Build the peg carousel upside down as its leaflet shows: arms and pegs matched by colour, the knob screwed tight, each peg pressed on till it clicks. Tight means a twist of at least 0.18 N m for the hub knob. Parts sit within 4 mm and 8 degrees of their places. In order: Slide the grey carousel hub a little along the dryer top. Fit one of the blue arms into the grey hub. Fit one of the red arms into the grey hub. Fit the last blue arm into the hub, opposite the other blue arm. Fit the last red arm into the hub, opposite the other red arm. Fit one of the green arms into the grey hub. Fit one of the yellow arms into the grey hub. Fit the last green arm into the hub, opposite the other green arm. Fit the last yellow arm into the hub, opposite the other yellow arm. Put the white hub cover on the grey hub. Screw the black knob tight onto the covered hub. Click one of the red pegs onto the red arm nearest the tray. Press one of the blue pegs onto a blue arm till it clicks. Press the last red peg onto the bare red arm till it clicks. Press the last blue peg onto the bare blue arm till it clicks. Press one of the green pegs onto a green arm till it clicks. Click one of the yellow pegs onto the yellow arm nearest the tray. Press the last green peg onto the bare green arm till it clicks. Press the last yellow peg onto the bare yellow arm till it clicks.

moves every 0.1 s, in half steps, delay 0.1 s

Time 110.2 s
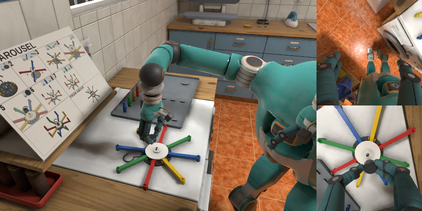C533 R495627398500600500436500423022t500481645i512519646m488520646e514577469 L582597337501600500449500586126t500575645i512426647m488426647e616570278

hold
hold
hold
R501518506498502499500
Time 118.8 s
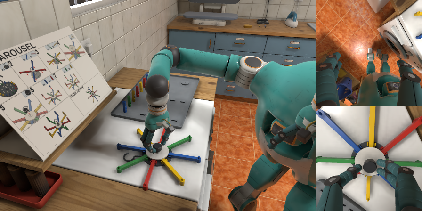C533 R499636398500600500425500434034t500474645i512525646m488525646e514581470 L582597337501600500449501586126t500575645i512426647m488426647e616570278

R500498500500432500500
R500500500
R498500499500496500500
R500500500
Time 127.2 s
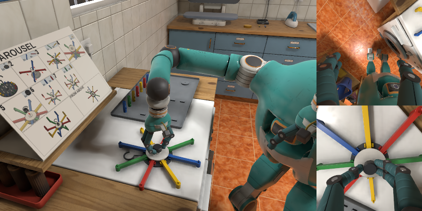C533 R500638396500600500404500472023t500479645i512519646m488520646e514581469 L582597337501600500449500586126t500575645i512426647m488426647e616570278

R500502500500614500500t500514495i500489497m500487496e500494500
R500502500500612500500
R500500500500612500500t500515495i500488496m500487496
R499500502500614500500t500514495i500489496
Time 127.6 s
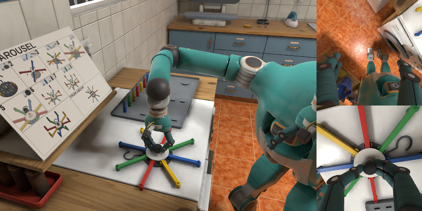C533 R500638396500600500416500554022t500480644i512518646m488519646e514580468 L582597337501600500449501586126t500575645i512426647m488426647e616570278

R499502502499614502500e502490501
R498502499499612502500
R498502499499612502500t500513496i500491497m500489497
R499502502500612500500
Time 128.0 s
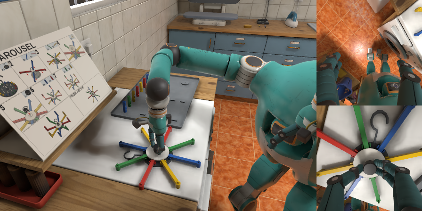C533 R499638396500600500485500599022t500480645i512518646m488519646e514579468 L582597337501600500449501586126t500575645i512426647m488426647e616570278

R499500502500614500500t500512496
R499502502499612502500m500490497e502490501
R499502502499612502500t500512496i500492497
R499502502499614502500t500511496
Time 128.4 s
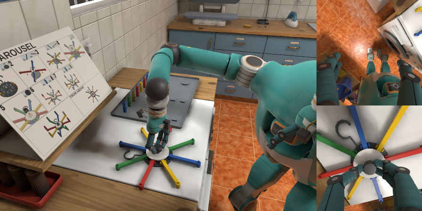C533 R499638396500600500565500576022t500480645i512518646m488519646e514578469 L582597337501600500449500586126t500575645i512426647m488426647e616570278

R497502501500612500500i500492498m500491497
R497502501500612500500
R498502503499612502500e501492503
R498502503499612502500
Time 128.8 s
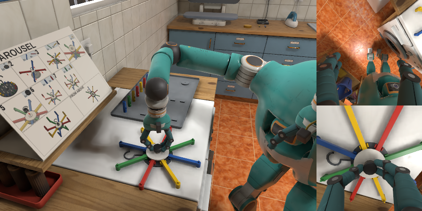C533 R499638397500600500600500501022t500480645i512519646m488520646e514577469 L582597337501600500449501586126t500575645i512426647m488426647e616570278

R498502503499614502500
R498502503499614502500
R499502502500612500500e500494500
R501502503500610500500
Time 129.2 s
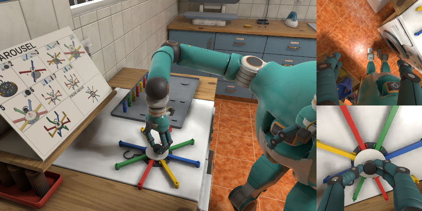C533 R499638397500600500566500425022t500480645i512519646m488520646e514576469 L582597337501600500449501586126t500575645i512426647m488426647e616570278

R502502501500606500500
R500502500500566500500
R499502502500522500500
hold
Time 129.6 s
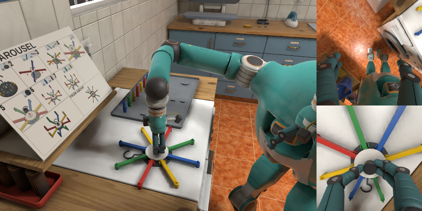C533 R499638397500600500512500401022t500480645i512519646m488520646e515575469 L582597337501600500449501586126t500575645i512426647m488426647e616570278

hold
R500500500t500508498i500493498m500492498
R500498500502496501500t500503499i500498499m500497499
R500498500502482501500t500499500i500501500m500501500
R500496500500460500500t500498500i500502500m500502500e502496497
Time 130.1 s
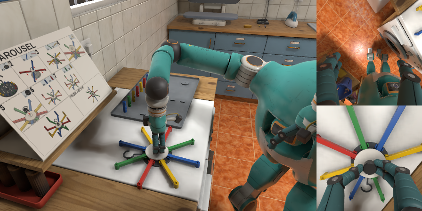C533 R499638397500600500514500401023t500479645i512519646m488520646e515575469 L582597337501600500449501586126t500575645i512426647m488426647e616570278

R498496499500428500500t500497500i500503500m500503500
R498496499500400500500t500497500i500503500m500503500
R501498498501388498500m500503500
R499498497501386498500i500502500e498502496
